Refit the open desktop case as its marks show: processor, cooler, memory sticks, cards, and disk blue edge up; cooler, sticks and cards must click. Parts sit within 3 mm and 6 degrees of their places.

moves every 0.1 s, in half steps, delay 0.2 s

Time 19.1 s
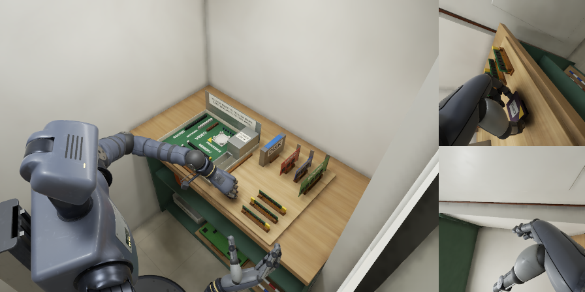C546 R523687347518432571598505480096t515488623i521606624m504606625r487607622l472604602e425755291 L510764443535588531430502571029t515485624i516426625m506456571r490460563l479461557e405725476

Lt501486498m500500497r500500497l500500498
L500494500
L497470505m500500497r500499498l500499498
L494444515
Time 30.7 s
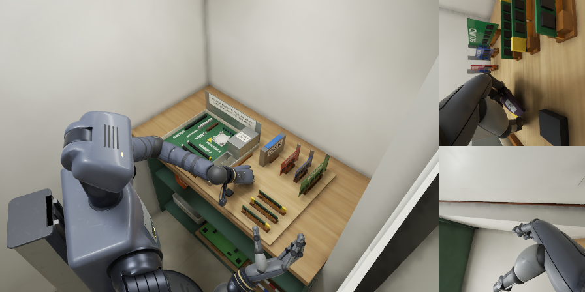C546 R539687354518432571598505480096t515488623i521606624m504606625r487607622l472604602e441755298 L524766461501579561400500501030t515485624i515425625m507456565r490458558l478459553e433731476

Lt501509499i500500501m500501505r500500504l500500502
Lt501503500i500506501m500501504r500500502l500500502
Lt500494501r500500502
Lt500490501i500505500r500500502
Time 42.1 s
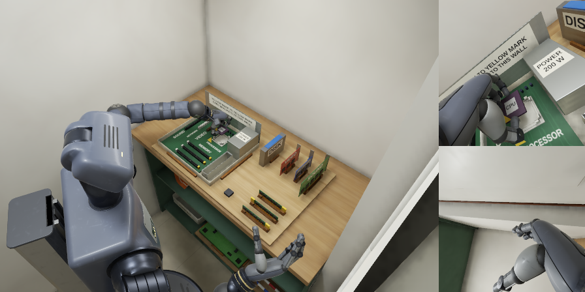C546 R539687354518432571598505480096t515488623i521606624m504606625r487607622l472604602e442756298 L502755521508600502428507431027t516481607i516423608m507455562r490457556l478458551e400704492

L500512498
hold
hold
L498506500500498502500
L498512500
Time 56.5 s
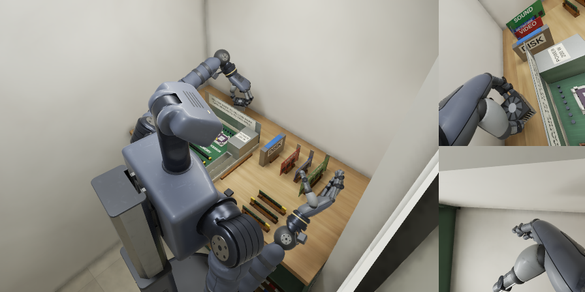C546 R578687404501432573600505503096t515488623i521606624m504606625r487607622l472604602e496755327 L524726550500600500412500548048t514484624i524420625m506424625r490459557l478459551e448700515

L450466432499522502500
L436490418499526502500e422506494
L435504415498526499500
L442522424498524499500
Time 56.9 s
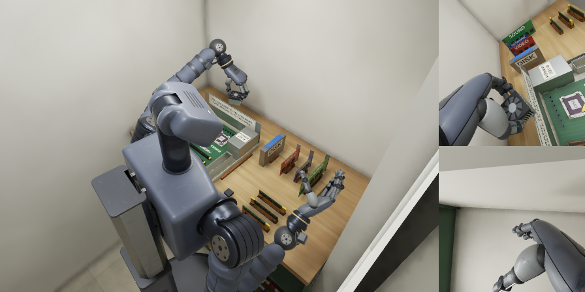C546 R578687404501432573600505503096t515488623i521606624m504606625r487607622l472604602e496755327 L514716537499600501419499559048t514484624i524420625m506424625r490458556l478458551e437699515

L454540436497520501500
L468556457497512501500
L481564475497506501500
L489570486
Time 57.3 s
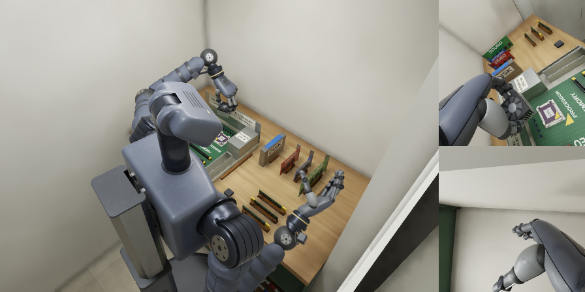C546 R578687404501432573600505503096t515488623i521606624m504606625r487607622l472604602e496755327 L504723524500600501428499569048t514484624i524420625m506424625r490458556l478458551e423700512

L493572492
L492572494t506464489r500499500
L493568492
L495562493
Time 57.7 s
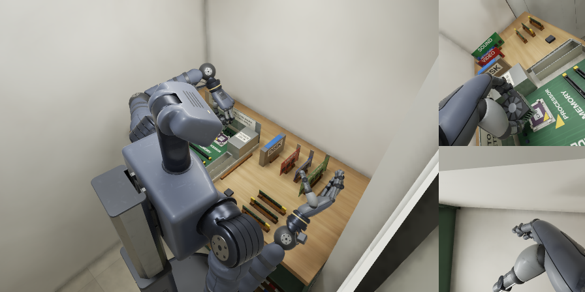C546 R578687404501432573600505503096t515488623i521606624m504606625r487607622l472604602e496755327 L502739522499600500429500570048t514484624i524420625m506424625r490458556l478458551e418703510

L496552495
L497530496
hold
Lt502464489
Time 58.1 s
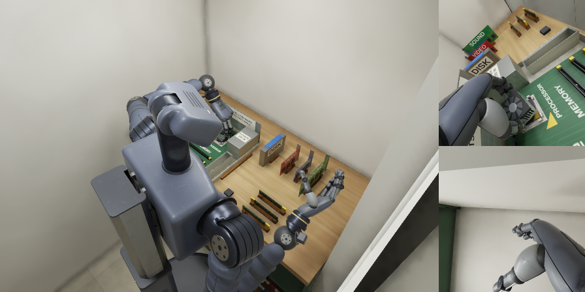C546 R578687404501432573600505503096t515488623i521606624m504606625r487607622l472604602e496755327 L501749521499600500429500570048t516484624i523419625m506424625r490457556l478458551e416706508

L500498500
L500498500502500501500
L502496501503504508500
L503494499505510516500
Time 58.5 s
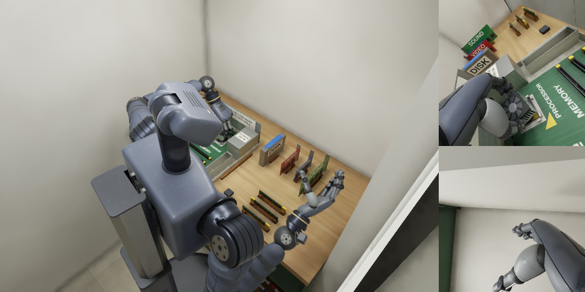C546 R578687404501432573600505503096t515488623i521606624m504606625r487607622l472604602e496755327 L501749521499600500429499570048t515484624i523419625m506424625r490457556l478458551e416706508

L505494498506514523500
L506494496506514528500
L505492498505514530500
L504492497506516528500
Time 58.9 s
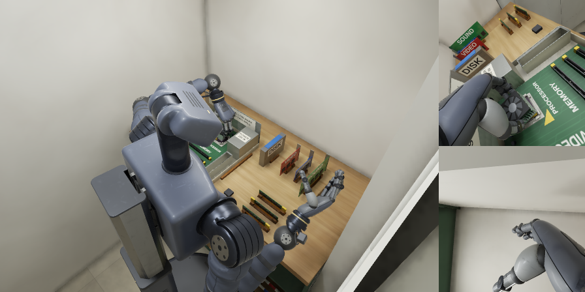C546 R578687404501432573600505503096t515488623i521606624m504606625r487607622l472604602e496755327 L502748520484599505436486576048t515484624i523419625m506424625r490457556l478458551e425708510

L504494497506516528500
L505500498506514528500e548490511
L504510500505510521500
L503516499503506511500e515490505
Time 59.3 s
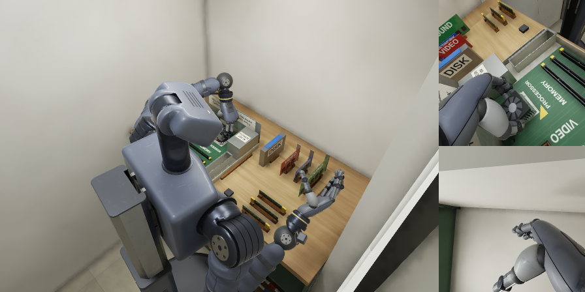C546 R578687404501432573600505503096t515488623i521606624m504606625r487607622l472604602e496755327 L502747520465593511450471581048t515484624i523419625m506424625r490457556l478458551e436708512

L498514499502504505500e505494503
Le500498500
hold
hold
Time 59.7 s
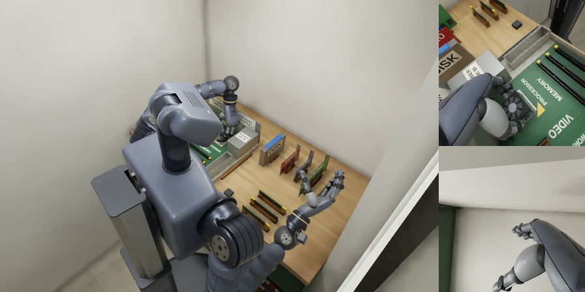C546 R578687404501432573600505503096t515488623i521606624m504606625r487607622l472604602e496755327 L501750521460590514454467582048t515484624i523419625m506424625r490457556l478458551e439706513

L502500496511496501500
L503502495524494506500
L501502494531494509500
L501502494533494510500
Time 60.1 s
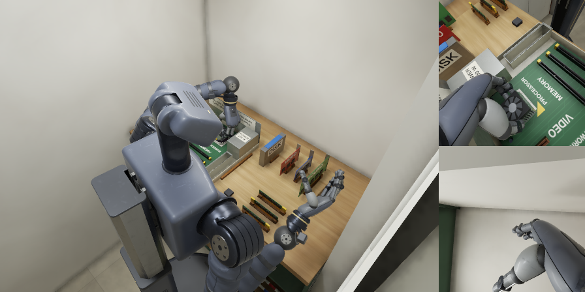C546 R578687404501432573600505503096t515488623i521606624m504606625r487607622l472604602e496755327 L502750520458588521453459578048t515484624i523419625m506424625r490457556l478458551e438706513

L501504494533492510500
L504506493531494509500
L504508493523496507500t503464489m500518495
L506510492513498505500
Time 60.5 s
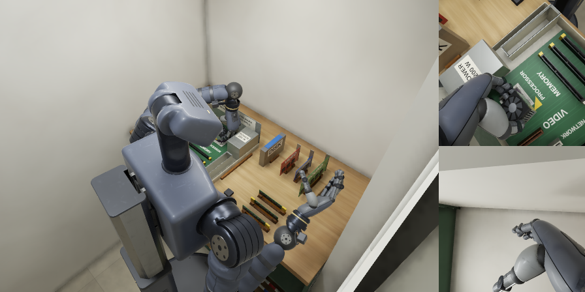C546 R577687404501432573600505503096t515488623i521606624m504606625r487607622l472604602e496755327 L501750521450578538453439563048t515484624i523420625m506424625r490457556l478458551e439706513

L506514492
L506518492
L509516491
hold
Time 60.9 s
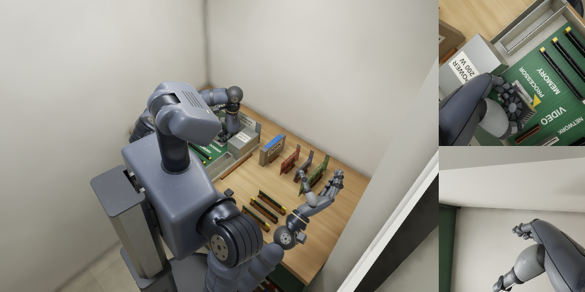C546 R577687404501432573600505503096t515488623i521606624m504606625r487607622l472604602e496755327 L500752521449576542452435559048t515484624i524420625m507424626r490457556l478458551e439707513

hold
L510496489504502506500
L510486489
L510478489
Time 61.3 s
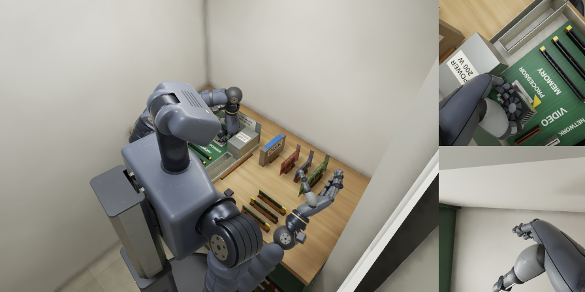C546 R577687404501432573600505503096t515488623i521606624m504606625r487607622l472604602e496755327 L500753521449576542452435559048t514484624i524420625m507424626r490457556l478458551e439707513

L510476489e511488505
L507484490e508486506
L505492494
hold
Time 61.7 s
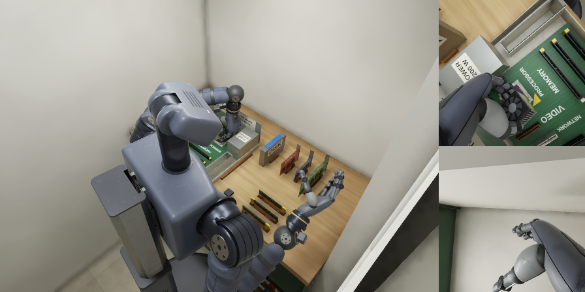C546 R577687404501432573600505503096t515488623i521606624m504606625r487607622l472604602e496756327 L501749520448574543454434559048t514484624i524420625m507424626r490457556l478458551e440705514

hold
L507500495489500503500e513494502
L507504495480500508500e518488505
L509506496475502510500e524486506
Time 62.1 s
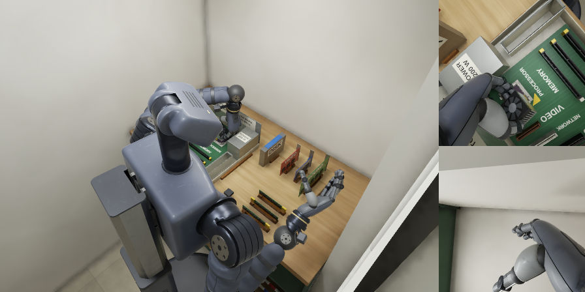C546 R577687404501432573600505503096t515488623i521606624m504606625r487607622l472604602e496756327 L501749520447574541454435560048t514484624i524420625m507424626r490457556l478458551e441704514

L511508497475502510500e527488505
L511508497483500507500
L509510496490500506500
L507514495
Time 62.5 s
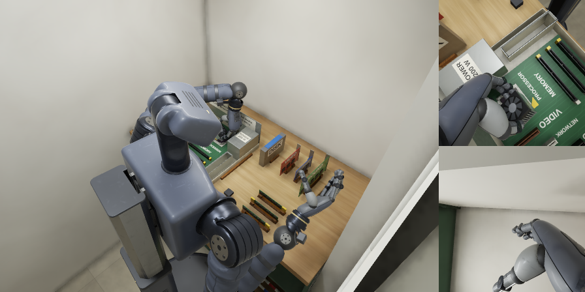C546 R577687404501432573600505503096t515488623i521606624m504606625r487607622l472604602e496755327 L501750520443577529458443570048t514484624i524420625m507424626r490457556l478458551e444701515

L507516495
L508516493
L509518491
hold
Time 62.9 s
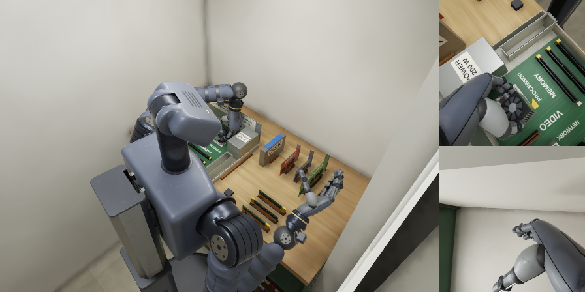C546 R577687404501432573600505503096t515488623i521606624m504606625r487607622l472604602e496755327 L501752520443578527458444571048t515485624i524420625m507424626r490457556l478458551e444702515

L510514494500502504500
L510514494
hold
hold
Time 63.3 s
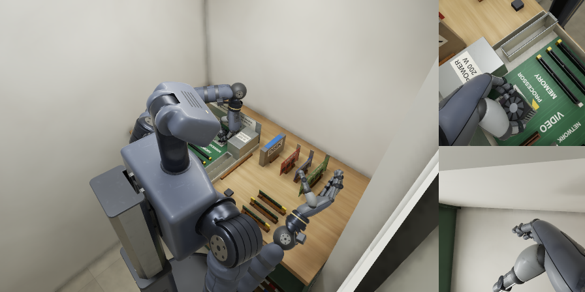C546 R577687404501432573600505503096t515488623i521606624m504606625r487607622l472604602e496755327 L501753520443578526457445572048t518486624i524421625m507426625r490457556l478458551e444702515

L510504494
L510494494
L511484492
L509480491
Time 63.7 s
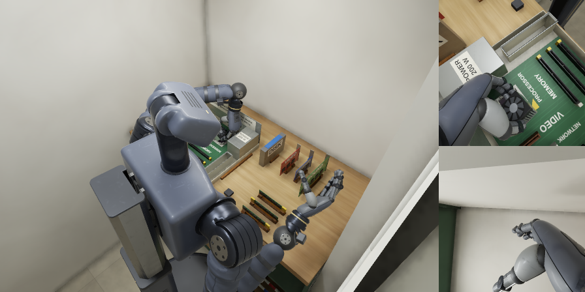C546 R577687404501432573600505503096t515488623i521606624m504606625r487607622l472604602e496756327 L501752520443578526458445572048t517486624i524421625m507425625r490457556l478458551e444702515

L509484491t504463490m499517494
hold
L507496495500502500500
hold
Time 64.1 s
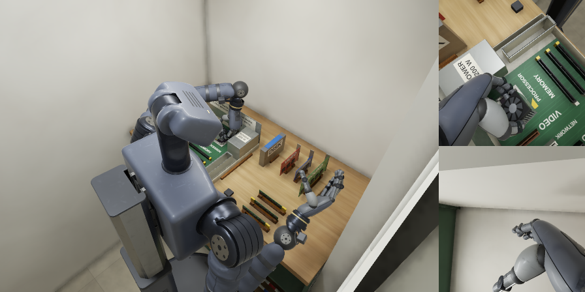C546 R577687404501432573600505503096t515488623i521606624m504606625r487607622l472604602e496755327 L501750520442577527458443571048t516486624i524421625m506425626r490457556l478458551e445701515

L505498494498502499500
L505498494491504491500
L505502494485504486500
L505504496484504483500
L505506496485506486500
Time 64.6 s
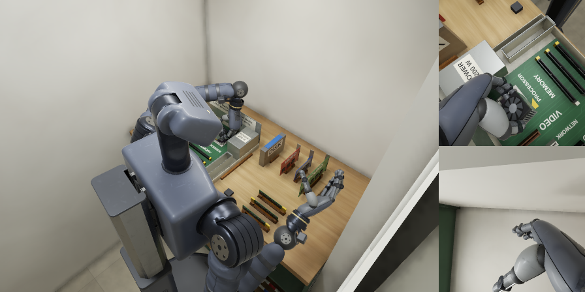C546 R578687404501432573600505503096t515488623i521606624m504606625r487607622l472604602e496755327 L502750520445580525457448574048t516486624i524421625m506425626r490457556l478458551e443702515

L504508497489504490500
L504512497
L504514497t505462489
L504516497
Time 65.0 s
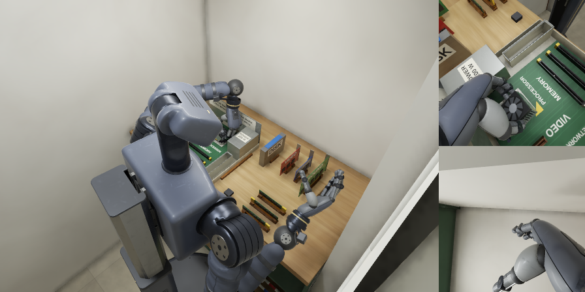C546 R577687404501432573600505503096t515488623i521606624m504606625r487607622l472604602e496755327 L502752520453586519455458579048t516486624i524421625m506425626r490457556l478458551e441702515

L504516497
Lt499462489
hold
hold
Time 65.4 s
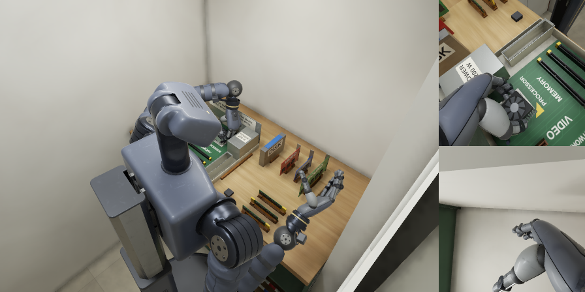C546 R577687404501432573600505503096t515488623i521606624m504606625r487607622l472604602e496755327 L502753520453587519455459579047t521486624i523421625m506427624r490457556l478458551e441703514

L505496498497502501500
L505486498496504498500t497462489m500514495
L504484500489506490500
L501486498483508480500
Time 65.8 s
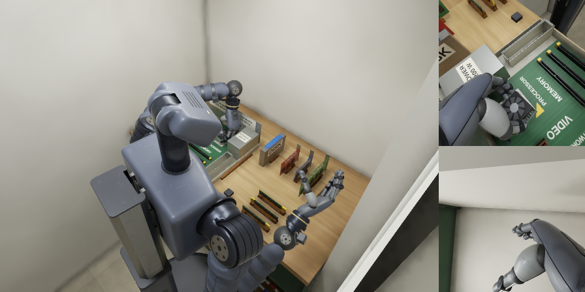C546 R578687404501432573600505503096t515488623i521606624m504606625r487607622l472604602e496756327 L502752520454587518455460580048t518486624i523421625m506426625r490457556l478458551e441702515

L498488499479508476500
L499492502477508475500
L498496504475510474500t504463490m499518495
L498498504477510475500
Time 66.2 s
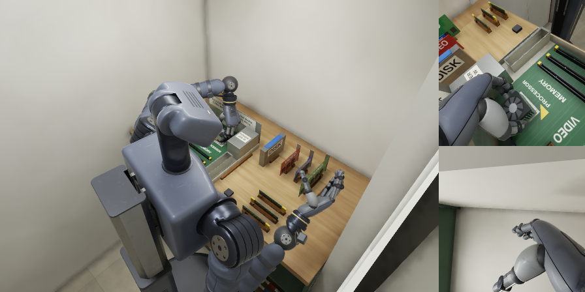C546 R577687404501432573600505503096t515488623i521606624m504606625r487607622l472604602e496755327 L503750519470595507455479587048t515485624i524421625m507425625r490457556l478458551e436702514

L498498504481508479500
L498498504487506486500
L499500502493502492500
Lt505463490m499518494
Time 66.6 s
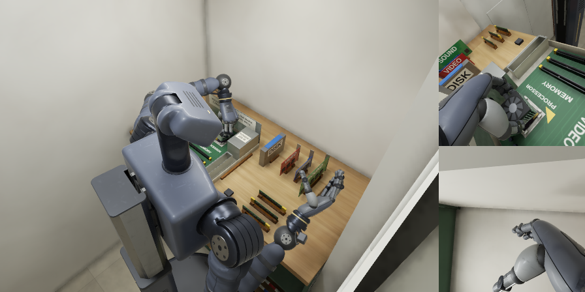C546 R578687404501432573600505503096t515488623i521606624m504606625r487607622l472604602e496755327 L503750520485599495459498591048t515485624i524421625m506425625r490457556l478458551e433703514

hold
hold
L496498500504492493500e473488500
L491498500507484486500
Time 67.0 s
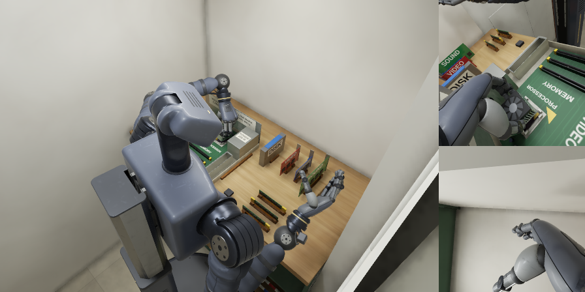C546 R578687404501432573600505503096t515488623i521606624m504606625r487607622l472604602e496755327 L503750520486599494459500591047t516485624i524420625m506425625r490457556l478458551e433704513

L487498498507482486500
L490498497506486488500
L496504500504492493500
L500512500
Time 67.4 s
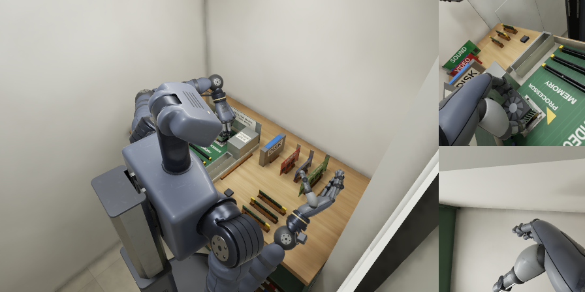C546 R577687404501432573600505503096t515488623i521606624m504606625r487607622l472604602e496756326 L502750520496600498449500586047t517485624i524420625m506425625r490457556l478458551e423700512

L502516501
L500514500
hold
hold
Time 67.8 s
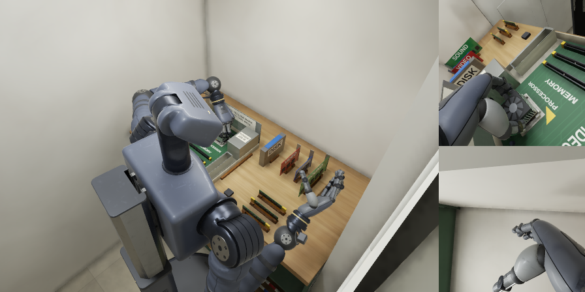C546 R578687404501432573600505503096t515488623i521606624m504606625r487607622l472604602e496756326 L502753520497600498448500585047t517485624i524420625m506425625r490457556l478458551e422701512

hold
L500510500t506457485i498521496m500521492
L500518500t508443473i497530492m499528488
L499522497498498499500t508441471i497531492m499529487
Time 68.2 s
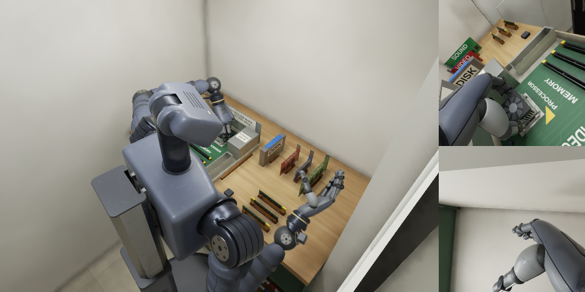C546 R578687404501432573600505503096t515488623i521606624m504606625r487607622l472604602e496756326 L502754520497600498448500585047t516485624i524421625m506425625r490457556l478458551e422701512

L498524499t507440469i497534490m499532486
L500530500t505440469m500531487
L500536500500500500500
hold
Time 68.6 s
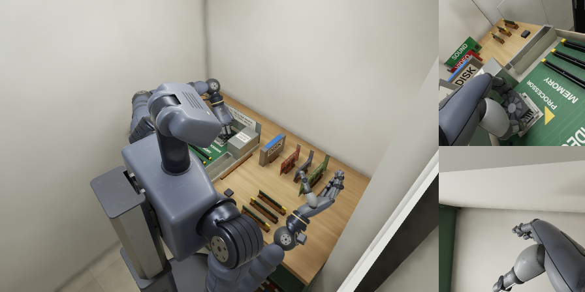C546 R577687403501431573600505503096t515488623i521606624m504606625r487607622l472604602e496756327 L502755520499600498448501585045t519484624i522422625m504427624r490457556l478458551e422702512

Lt503439469i499531491
L497532501
hold
L497530501t501451482i499524495m499523492
L497518501t500482497i500508499m500508498
L497504501t500501500i500499500m500499500
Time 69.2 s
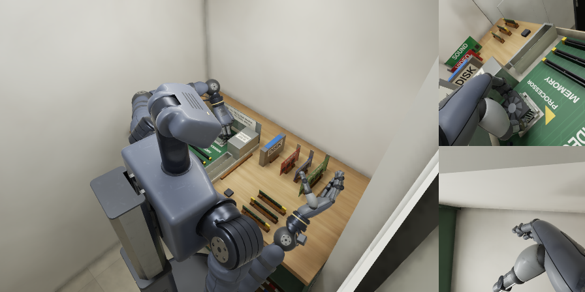C546 R577687403501431573600505503096t515488623i521606624m504606625r487607622l472604602e496756327 L502756520499600498447501585045t521485624i523423625m506427624r490457556l478458551e422702512

L497498501t500502500i499498500m500498500
L497494501t500503500i499497500m500497500
Lt500503499i500497500m500497500
L500496500t497509499i501490500m500490500r500500503l500502504
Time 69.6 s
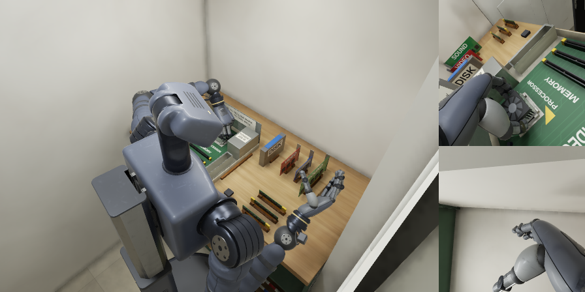C546 R578687404501432573600505503096t515488623i521606624m504606625r487607622l472604602e497756326 L502755520498600498448501585051t521488624i522419625m506424624r490457556l478458551e422701512

Lt496505500m500490500r500501504l500501503
Lt495502501i501495501m500494501r500502507l501502506
Li501502500r500501504l501500503
Lt498498500i501505500r500499503l500500503
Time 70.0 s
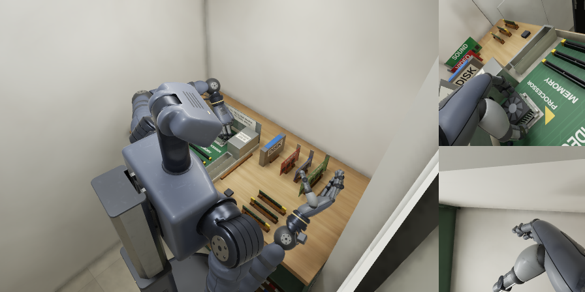C546 R578687404501432573600505503096t515488623i521606624m504606625r487607622l472604602e497756326 L502755520498600498447501585067t517494624i523410625m506414625r490459560l478460554e422701512

L500496500r500500502l500500502
L500480500r500500502
L500458500
L501434498t500499500r500500501l501500501
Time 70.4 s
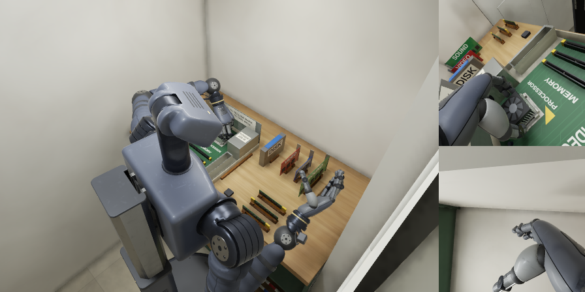C546 R578687404501432573600505503096t515488623i521606624m504606625r487607622l472604602e496756326 L502753520499600498447501585062t515492624i524415625m506415625r490459564l478460558e422701512

L505422491500504500500t500495500i500505500m500504500r500501502l501501502
L525434468500516496500t500487500i500513500m500512500
L550456442500528491500m500512500l500500501e540504509
L564478427499534488500t500489500i500512500m500512500
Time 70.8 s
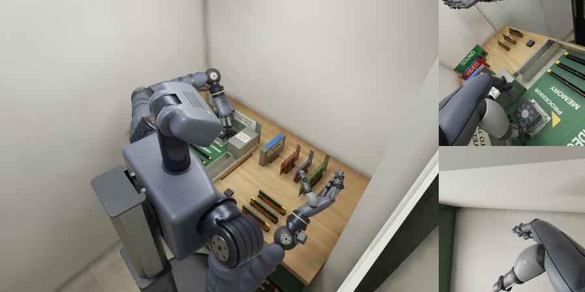C546 R577687404501432573600505503096t515488623i521606624m504606625r487607622l472604602e496756327 L504738517500600498452502588053t515488624i524420625m506419625r490459566l479461560e423698513

L570492421498538486500t500490500i500511500m500512500
L570500416498540486500t500491500i500505500m500505500
L570500419498540486500t500493500i500505500m500506500
L570498419498540486500t501489497i499507498m500507497r500500499l500500499
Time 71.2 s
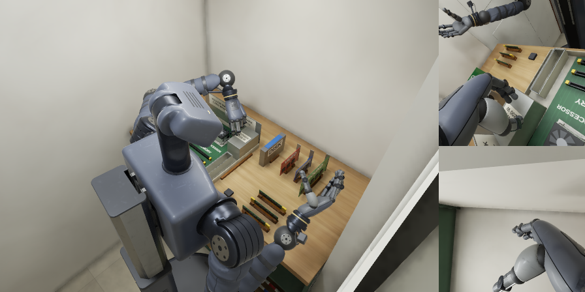C546 R578687404501432573600505503096t515488623i521606624m504606625r487607622l472604602e496756327 L518736500509600496478506597025t515474624i524434625m506434626r490460566l478461560e437703514

L570500419498540486500t499499500i500502500m500503500r500500499
L570500419499540484500t500490497i499505499m500505498
L570500419498540486500t502478492i498510497m499510496r500500497l501500498e591512479
L570498419498540486500t500498500i500501500m500501500r500500501l501500500
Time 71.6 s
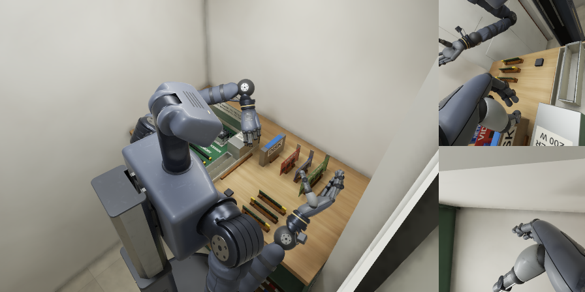C546 R578687404501432573600505503096t515488623i521606624m504606625r487607622l472604602e496756327 L534735483518598492508507599014t515468623i523438625m506438625r490460565l478461559e456709511

L570498419498540486500t499510503i501495501m500495502
L570500419499540484500
L570498419499538484500l500500501
L570498421500538487500
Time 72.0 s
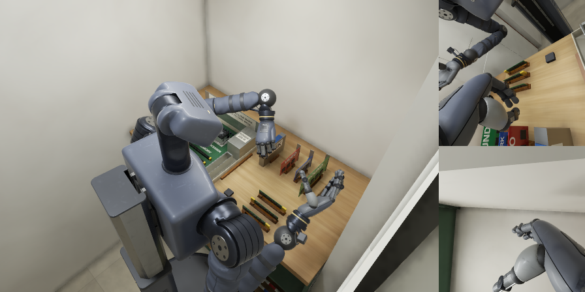C546 R578687404501432573600505503096t515488623i521606624m504606625r487607622l472604602e496755327 L550735465524596484538506592014t515467624i524438625m506438625r490460566l479461559e477710504

L570500421498540486500
L570500419498540486500e588468446
L569500423498538486500e580446453
L557498437500530487500e566446459
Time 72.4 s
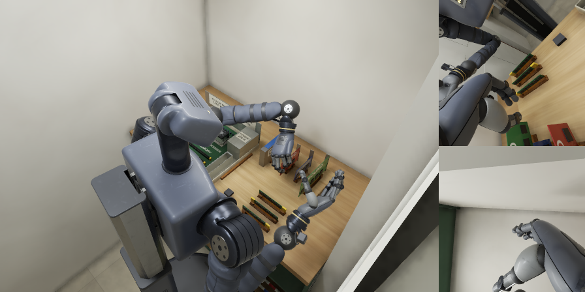C546 R578687404501432573600505503096t515488623i521606624m504606625r487607622l472604602e496755327 L565735448528593475564501577019t515470624i524437625m506437625r490460566l479461560e497707493

L542498454501522489500
L522498475501512494500
L505500494499504497500
hold
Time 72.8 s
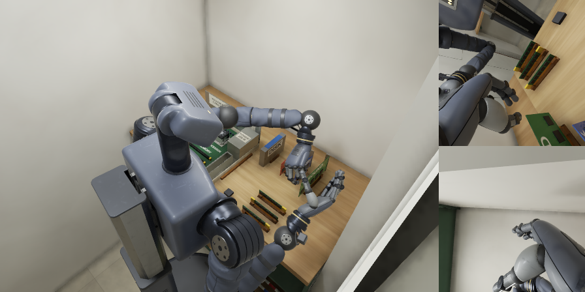C546 R578687404501432573600505503096t515488623i521606624m504606625r487607622l472604602e496755327 L574735437530591470577496564019t515470624i524437625m506437625r490460566l479461560e508699485

L499500502
B499500500
B491500503
B477500508
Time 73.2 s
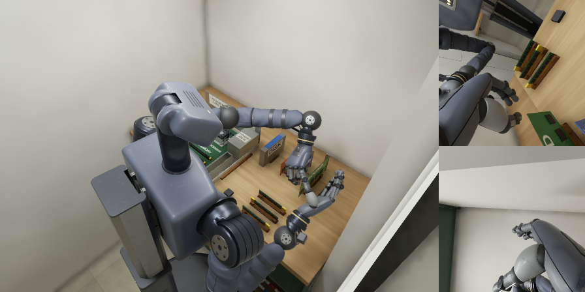C546 R578687404501432573600505503096t515488623i521606624m504606625r487607622l472604602e496755327 L574735437530591470577496564019t515470624i524437625m506437625r490460566l479461560e507700485

B462500512
B451500513
B445500516
B445499517
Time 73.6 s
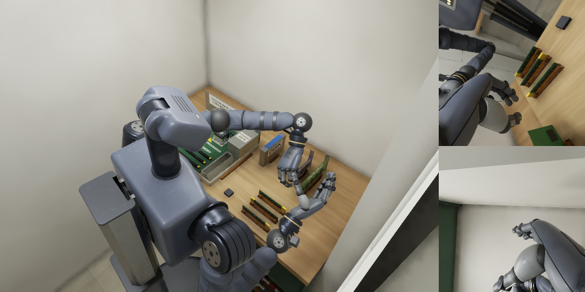C546 R565687400498432573600505507096t515488623i521606624m504606625r487607622l472604602e486755320 L561735433531590471574496567019t515470624i524437625m506437625r490460566l479461560e492700477

B451499517
B462500512
B477500506
hold
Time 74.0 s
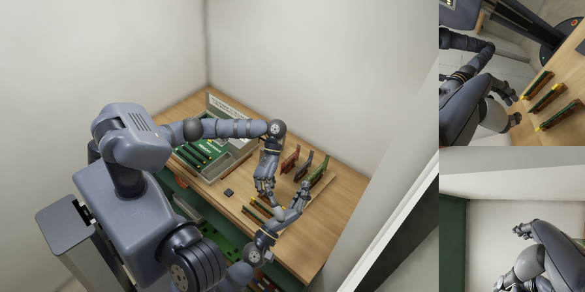C546 R547687391495431573599505512096t515488623i521606624m504606625r487607622l472604602e472755308 L541734424533590473571496571019t515470624i524437625m506437625r490460566l479461560e471700466

hold
hold
hold
hold
